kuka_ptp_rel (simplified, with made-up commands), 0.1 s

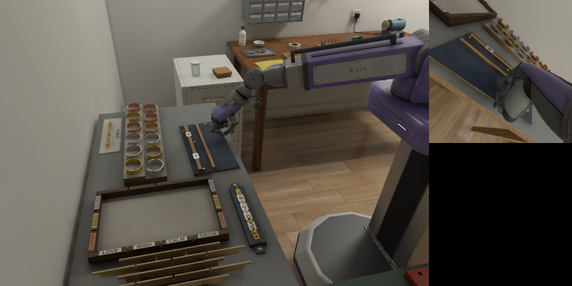R joints 18 78 36 20 -45 -34, 639 -132 24, 0 0 -100, 100 9 0, 0, tips 18 38 104, 19 54 103, 7 34 79, -9 29 71, -17 31 63. Torso joints 683. Base. Camera 808 822 652, -12 -82 -56, -99 15 -1

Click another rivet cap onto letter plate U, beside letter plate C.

PTP_REL {A1 -1.63, A2 0.42, A3 -5.0, A4 -1.32, A5 0.11, A6 2.32}
